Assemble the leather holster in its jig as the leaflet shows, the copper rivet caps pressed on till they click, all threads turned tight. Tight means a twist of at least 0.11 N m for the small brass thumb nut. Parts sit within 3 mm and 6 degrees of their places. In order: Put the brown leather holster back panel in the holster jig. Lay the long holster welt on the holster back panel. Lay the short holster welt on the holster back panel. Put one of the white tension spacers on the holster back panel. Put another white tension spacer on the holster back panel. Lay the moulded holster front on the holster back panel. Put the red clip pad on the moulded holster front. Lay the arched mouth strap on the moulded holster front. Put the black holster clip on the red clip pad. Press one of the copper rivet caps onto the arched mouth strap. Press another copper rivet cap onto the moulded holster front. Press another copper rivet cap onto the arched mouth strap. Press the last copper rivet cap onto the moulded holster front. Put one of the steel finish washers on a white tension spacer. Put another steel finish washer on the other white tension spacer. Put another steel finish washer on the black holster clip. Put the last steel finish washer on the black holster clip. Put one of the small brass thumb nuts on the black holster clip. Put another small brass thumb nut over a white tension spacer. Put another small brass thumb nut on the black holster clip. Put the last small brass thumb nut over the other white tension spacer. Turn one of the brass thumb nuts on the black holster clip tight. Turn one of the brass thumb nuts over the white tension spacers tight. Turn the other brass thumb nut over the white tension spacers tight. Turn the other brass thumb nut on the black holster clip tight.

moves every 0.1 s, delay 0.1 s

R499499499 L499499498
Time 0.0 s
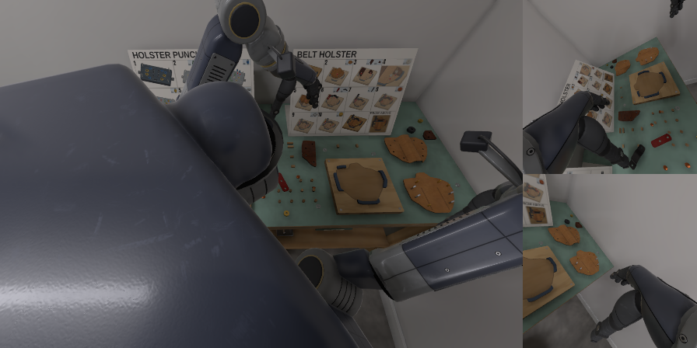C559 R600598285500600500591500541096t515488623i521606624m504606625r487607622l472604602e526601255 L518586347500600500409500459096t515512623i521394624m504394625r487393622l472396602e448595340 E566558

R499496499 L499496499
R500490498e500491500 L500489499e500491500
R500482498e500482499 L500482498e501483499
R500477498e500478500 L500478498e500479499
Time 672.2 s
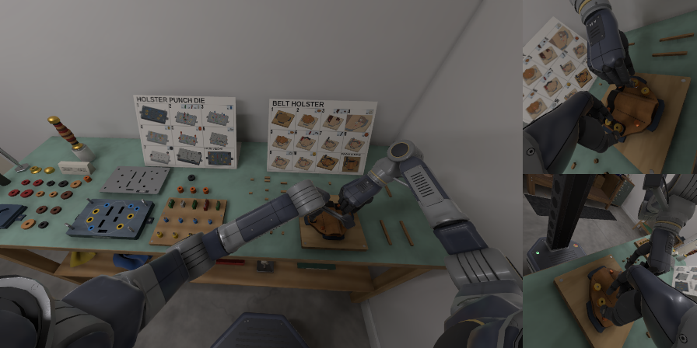C548 R572647337500600500408499461011t515528624i515565626m506543574r490540566l478539560e604605277 L543647336500600500441500419011t515472624i515435625m506456575r490460566l479460559e457624292 E503548

R500510500 L498507497
R499510500i500501500 L498508497
R499508499 L499507498
R499506499 L499506499
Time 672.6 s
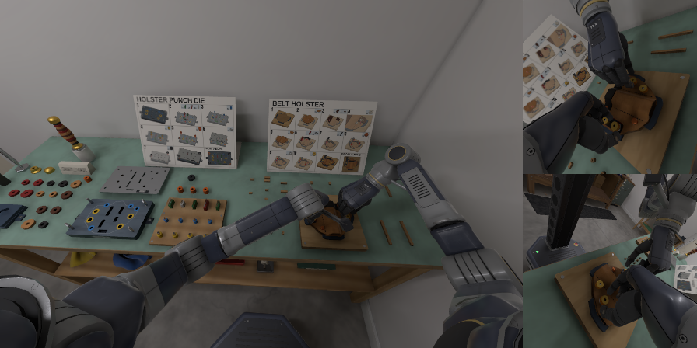C548 R572651338500600500408499461012t515527624i515566626m506543574r490540566l478539560e603606277 L543650335500600500441500419013t515473624i515434625m506456575r490460566l479460559e456625291 E503548

R499504499t500505500i500495500 L499504499t500497500i500504500
Rt500504499i500496499 L499502499t500496500l500501500
R499500499t501508498i501491498m500500498r500500498l500500498 Li500504500
Rt500501500i500498500m499500500r499500500l501500500 Lt500497500
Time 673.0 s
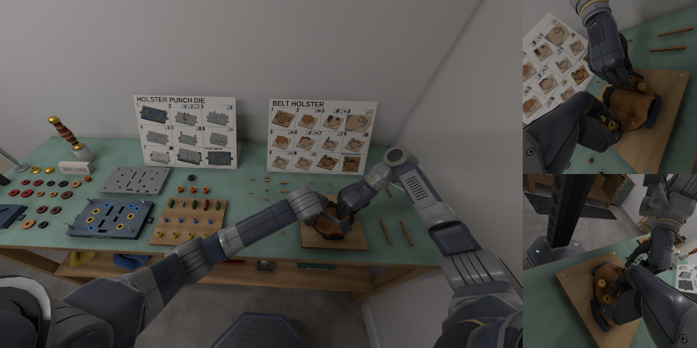C548 R572653338500600500408499461006t515531624i515562625m506543574r490540566l478539560e602607277 L543652335500600500441500419009t515470624i515437625m506456575r490460566l479461559e456625290 E503548

Rt501504499i501494499m500500499r500500499l501500499 Li500504499m500500499r500500499
Rt501509498i502490497m500500497r500500497l501501498 Lt500494499i501508498m500500497r500500497l500499498
Rt501511497i502488496l501500497 Lt501492498i502511497l501500497
Ri502488496m500500497r500500497l501500497 Lt500495498i501508497m500500497r500500497l501499497
Rt501510497m500500497r500500497l500500498 Lt500493498i501509497m500500497r500500497l501499498
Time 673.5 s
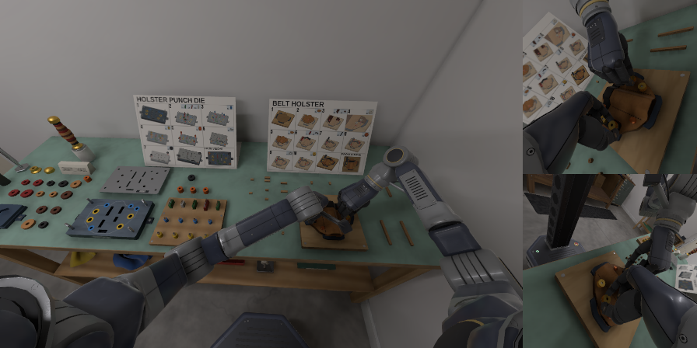C548 R572653338500600500408499461003t515534624i516561625m506544571r490540563l479539557e602607277 L543652335500600500441500419004t515467624i516439625m506456572r490460564l479461557e456625290 E503548

Rm500500497l500500498 Lt500495499i501507498m500500497r500500497l501499498
Rm500500497r500500497l500500498 Lt500497499i501505499m500500497r500500497l500500498
R499499498t500509498i501489497m500500497l500501498 L499499499m500500497l500500498
Rt500508498i501490497m500500497r500501497l500501498 L499499500m500500497r500499498
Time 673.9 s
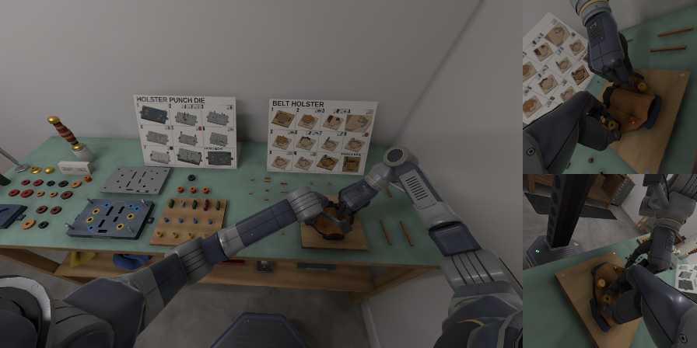C548 R572653338500600500408499461003t515534624i516561625m506544567r490540559l479539554e603607277 L543652335500600500441500419005t515468624i516439625m507456568r490460560l479460554e456625290 E503548

Rm500500497l500501498 L498499500l500499499
R499500498500503500500t501506498i501493498m500501498 L498499501500503500500e496498504
R499500498500522499500t501504499i501495499r499501499l500501499 L498499500500522500500e488496508
R499500498500542499500t501502499i501497499m500500501r499501500l500501501 L498499500500542500500t500494499i501506498r500499500
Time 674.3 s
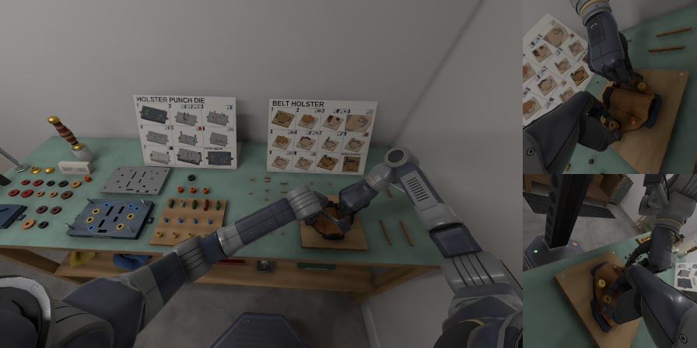C548 R572653338500600500406500467004t515533624i516560625m507544564r490541557l478541552e603608276 L543652336500600499436499423005t516468624i516439625m507456566r490459559l479459553e455625291 E503548

R499499498500550500500i500497499m500500503r500501502l500500502e496528456 L498499499500550500500t500493499i501507498m500500499r500499499
R499499499501551500500t502501500r500500503 L499499499500551499500t500492498i501509497m500499498r499499498l500500499
R499500499501551500500t502504499i500495498m500500503l501499502 L499500500500551499500t499492498i501511497
R499499499500552500500t502508498i501491497m500500501l501500500 L498499500500552499500t500491497i502512496m500499498r500499498l500499499
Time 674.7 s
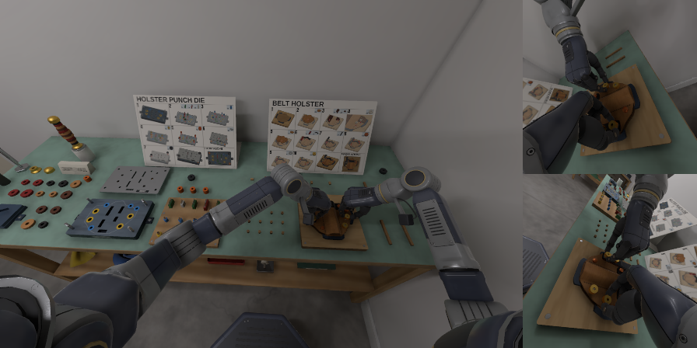C548 R572653338500600500409500541005t515532624i515561625m507544566r490542559l478541553e601619259 L543652336499600500401499487005t516467624i516439625m507455564r490458558l478459552e451620298 E503548

R499499499500551500500t501506499i501494499m500500499r500500499e469525470 L498499500500552499500t500494498i501507498m500500499r500500499
R499499500500548500500t500501500i500499500m500500499r500500499l500500499 L499499500499549499500t500499500i500501500m500501501r500500501l500500501
R499499500500544500500t500498500i500502500 L499499499499545500500t500502500i500499500l500501501
R500499499500517500500t500497500i500503500 L499499499500517500500t500503500i500498500m500500501
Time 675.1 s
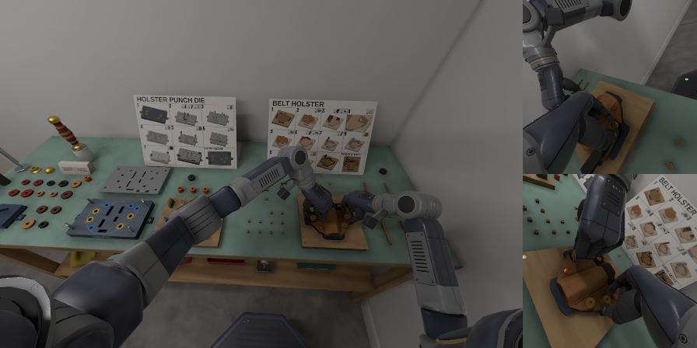C548 R572653338499600500462500592005t515532624i516561625m507544566r490541559l478541553e587631245 L543652336500600500420500559005t516467624i515438626m507456564r490458557l478458552e461606308 E503548

R499500499500480499500i499503500 L499499499500481500500
R499500499500460499500 L498500499500460500500t500501500
R499499499500452500500i499502500m500500502r500500502l500500502 L499499499500452500500i500499500m500500501l501500501
R499499499500448500500t500499500i500502500m500499505r500500503l501498503 L499499498500449499500t500501500i500499500m500500502r500501502
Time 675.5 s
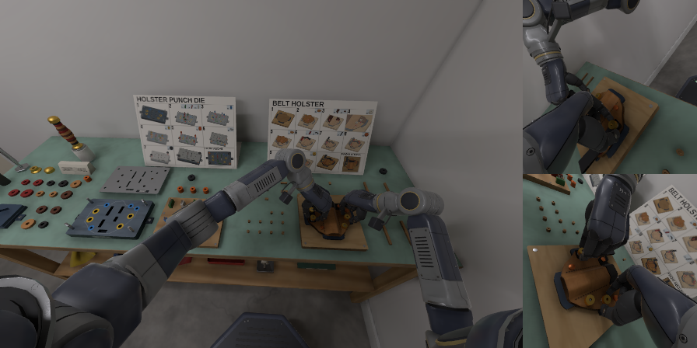C548 R572653337500600499436501577009t515530624i515564625m507544566r490541559l478541553e590629246 L542652336499600500405499532009t516470624i515436625m507455565r490458558l478459553e458609306 E503548

R499499499500448501500m500499505r500500504l501498503 L500499498501449499500l500500501
R499498499500449501500t501500500i500499500m499500505r500499505l500499504e522468542 L500499499500449500500t499501501i500501500m500501505r500501505l501502504
R500498500501450500500t500502500m499500504r500499504l500500504 L499499499500450500500t499499500i500502499m499501508r500501507l501502506
R500499500500450500500t501506499i501494499m500500501r500500501l500501501 L499500498500450500500t500495499i501507498m499501505r500501504l501501504
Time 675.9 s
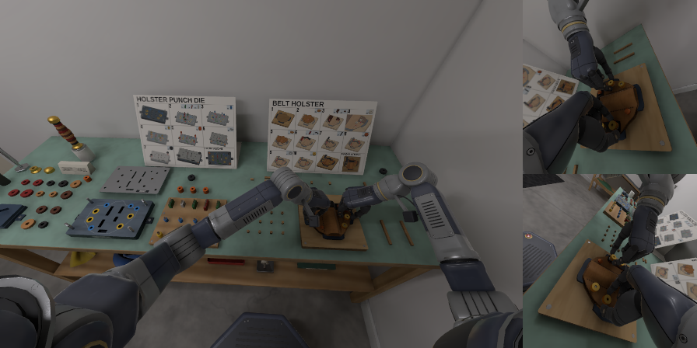C548 R572653337500600500400500508010t515529624i515565625m506543572r490541564l478539558e602616262 L542652336500600499410500456010t515471624i515436625m507456569r490459562l479461556e450621297 E503548

R499499499500467501500t500501500i500499500m500500501r500500501l501500501 L499499499500466500500t500498500i500501500m500500504r500500503l500500502e511503494
R499499499500507500500t500504499i500495499m500501500r500500499l501500500 L499500499501506501500t500495499i500505499m500500501r500500499
R499500498500539499500t501507498i501491497m500500497r500500497l500500498e500520466 L499500498501539501500t501491498i501509498m500500497r500500497l500500498
R499499498500550500500t501510497i502489496l501500497 L499500499500550500500t500490497i501510497
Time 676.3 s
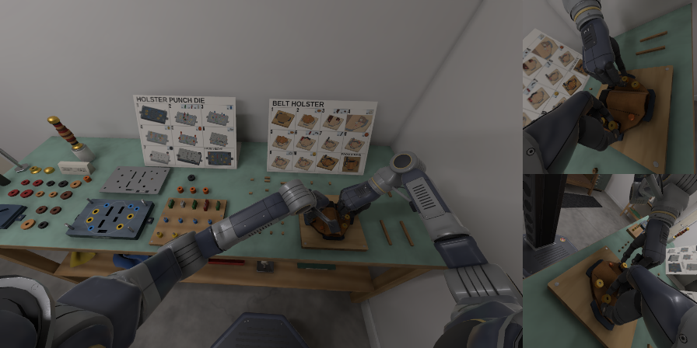C548 R572653337500600500401500489005t515532624i515563625m506544573r490540565l479539559e603610271 L542652336500600500420500439005t515468624i516439625m506457573r490460565l479461559e452624293 E503548

R499499499500551500500i502490497m500500497r500500497 L499499499500551500500t500491497i501510497m500500497r500500497l501499497
R499499500500552500500t502510497m500500497r500500497l501501498 L499499500500552500500i502510497m500500497r500500497l501499497
R499499500501552500500i501492498l500500498e474528464 L499499500499553500500t500491498
R499499499501550500500t501505499i500496499m500500499r500500499l500500499 L499499499499551499500t500496499i501505499m500500499r500500499l500501500
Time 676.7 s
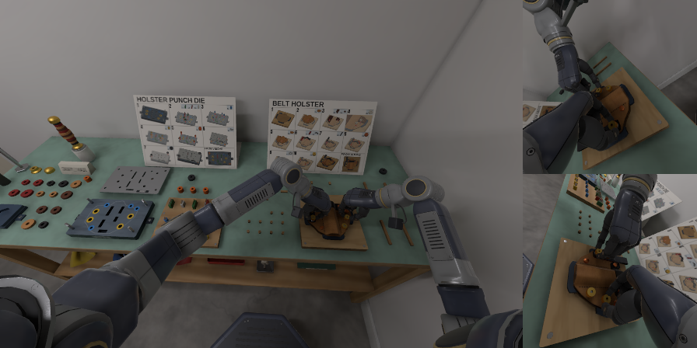C548 R572653338500600499422500563003t514533623i516560624m506544569r490540561l479540555e598623253 L542652336499600501401499513003t516467623i516440625m506457569r490460561l479460555e451615302 E503548

R499498499500547500500t500499500i500501500m500500502r500500502l500499501 L499499499499548499500t500501500i499500500m500500502r500500502l500501502
R499498500500538500500r500500502 L499499499499540499500t500502500i500498500
R499499500500506499500 L500499499500507499500i500498500
R498500498500473499500 L499499499500473500500
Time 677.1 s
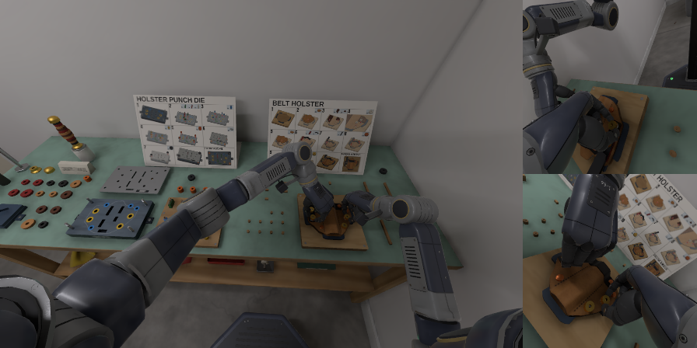C548 R572652338499600500471499596006t513531624i516561624m506543570r490540562l479539556e583633243 L543652336500600500426500568006t516469624i516438625m506457570r490460562l479461556e466602310 E503548

R498500498500457499500 L498499499500457500500
R499500499500452500500 L499499499500452500500e466528483
R500499499499450500500 L500499498500450500500t499501500i499499500m500500501r500500501l500500501
R500499499500449500500 L500499498500450500500
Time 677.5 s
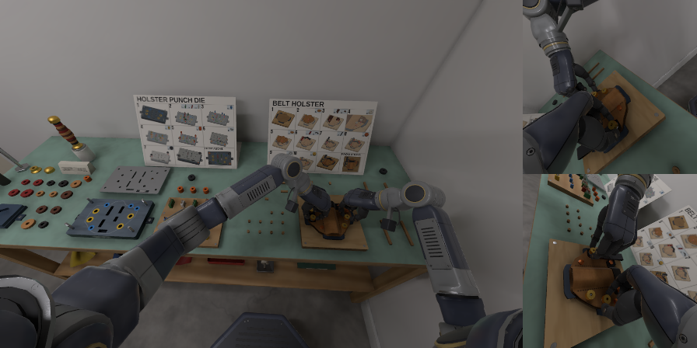C548 R572653338501600500419501559006t514531623i516562625m506544570r490540562l479539556e596625250 L542652336499600500400499508007t516469624i516437625m506457570r490460562l479461557e453613304 E503548

R499499500500450501500t501500501i499503501m500500504r500500504l500500504 L499499499500450499500t499500501i500501500m500500504r500500503l500500503
R499499499500450501500t501501500i499500500l500500503e512469546 L499499499500450500500t499498500i500503499m500500503
R499499499500450500500t501506499i500494499m500500501r500500501l500501501 L500499498500450500500t499500500i500501500r500500502
R500499500500473500500t501512497i501488497m500500497r500500497l501500497 L500499499501472500500t500498500i500502500
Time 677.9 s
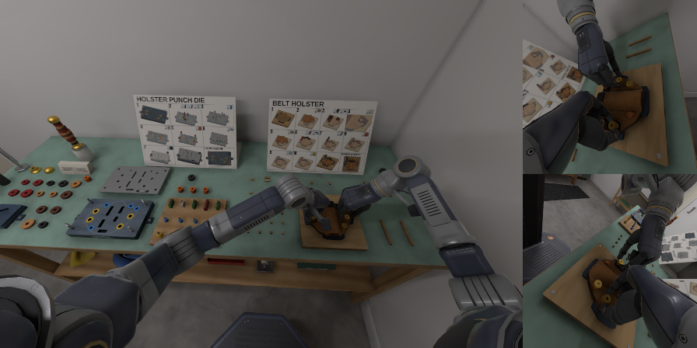C548 R572653337500600500401500485006t515532624i516564625m506543574r490540566l479539559e604612268 L542652336500600499422499437007t515469624i515437625m506457574r490460565l479461559e450622296 E503548

R499499499500514500500l501501497 L499500499501513501500t501493498i501507498m500500498r500500499l500500498
R499499498500542500500t501510497i502488496m500500497r500500497 L498500499500541501500t501488497i502511497m500500497r500500497l501500497
R499499498500550500500t502511497m500500497r500500497l501500498e495526456 L498500499500550500500m500500497
R499499499500550500500m500500497l500500498 L499500499500551500500i502511497m500500497r500500497l501499497
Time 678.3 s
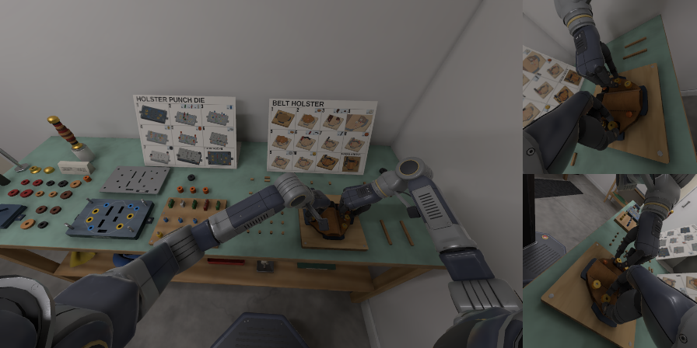C548 R572653337500600500401500511002t513534623i516561625m507543570r490540562l479540556e604613266 L542652336500600500409499458004t516466624i516439625m507457572r490460564l479461557e450621296 E503548

R499499499500550500500t504511497m500500497r500500497l500500498 L499499500500551500500t500490497m500500497r500500497
R499499499500551499500 L499499500499551500500t500489497m500500497l500500498
R498499499501549499500i501491498m500500497r500501497l500501498 L499499499499549499500m500500497r500500497l500500498
R498499500501546500500 L499499499499547499500
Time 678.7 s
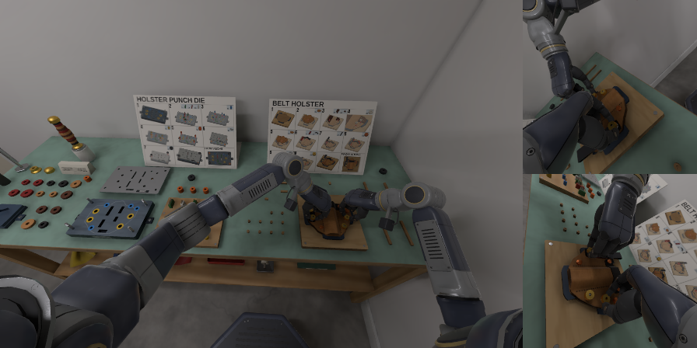C548 R572653337500600499436501577002t513534624i516560625m507544567r491540559l479540553e596625249 L542652336499600500405499532003t516467624i516439625m507456568r490460561l479460555e453611306 E503548

R498499500501542500500t504510497i501492498m500500497l500501498e467518487 L499499499499543499500t500491497i501508497m500500497r500499497l500499498
R498499500500526500500t504508498i501494498m500501498r499501499l500501499 L500499499499527499500t499493498m500500497l500499498
R498498500500509500500t504505499i500497499 Li500507498
Rt504504499i500499499m500501501r499501500l500500501 Lt499491498i501508498m500499498r499499499l500499499
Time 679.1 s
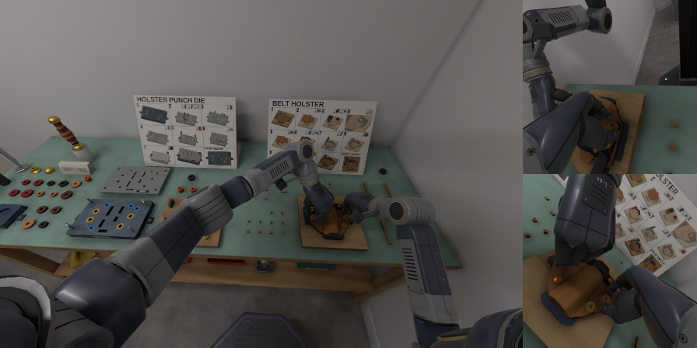C548 R573653338499600500480500598004t514534624i516560625m507544563r490541557l478541551e583633242 L542652336500600500432500573004t516467624i516440625m507456564r490459557l479459552e468599310 E503548

Rt503503499i500500499m500500503r500501502l500500502 Lt499489497i501510497l500499499
R497499499t502502500i499500500m500500502r500500501 Lt499492498i501508498r500499499
R496500499t501501500i500499500m500500499l500500499 Lt500497499i500503499m500500501r501500500
R496500500500496500500t500499500i500499500r500500499l500500499 L500500499500496500500t500501500i500499500m500501501l500501501
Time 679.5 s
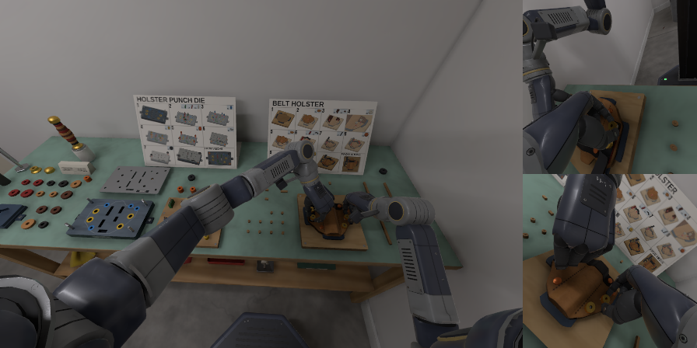C548 R572653338499600500480500598006t514532624i515562625m507544565r490542558l478541553e583633242 L542652336500600500432500574005t516467624i516439625m507455563r490458556l478458551e469599310 E503548

R497500500500479499500t500499500i500501500 L499500499501480500500t500502500i500497500r500501501
R498500499500462499500t501498500i500503500r500500499 L499500499501463500500t500502500i500497500
R499499499500455500500 L499499499500455500500e460530488
R500499499500452501500 L499499499500452500500t500502500m500500502r500500502l501500502
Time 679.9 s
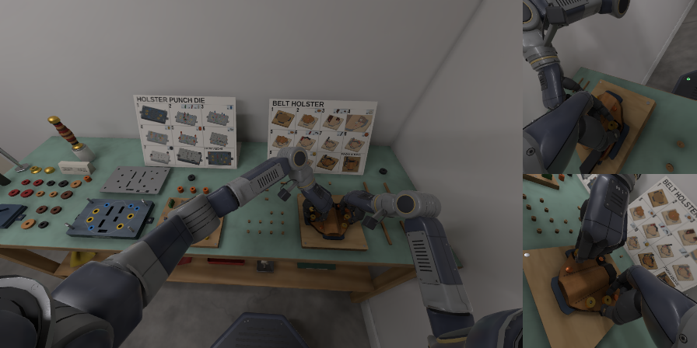C548 R572653337501600499444501583009t514530625i515564625m507545564r490542557l478541552e590629245 L543652336499600500409499542008t516470624i516437625m507456564r490459557l478459552e460606308 E503548

R501499499501451501500t500498500m500499503r500500502l501499502 L499499498500450499500t499502500i499499500m500502504r500502503l501502503
R500499499501451501500m500498504r500497503l501498503 L499499498500451499500m500500506r500501505l501502503
R500498500500452500500t501503500i500499500m499499510r500499509l501498507 L499499498500452500500t499497500i500501500m499499508r500500507l500501506
R500499500500452500500 L500499499500452500500
